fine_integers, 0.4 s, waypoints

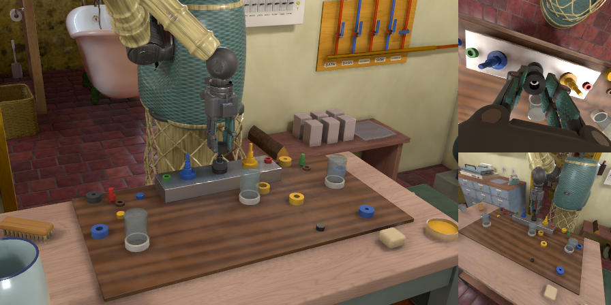R 628 -109 146, 1 0 -100, -10 100 0, 35. Camera 1878 -522 731, -85 30 -42, 32 95 3
62811,-10859,14552,-1564,31303,-4,3541

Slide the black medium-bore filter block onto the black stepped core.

62800,-10856,13507,-1566,31298,-6,2969
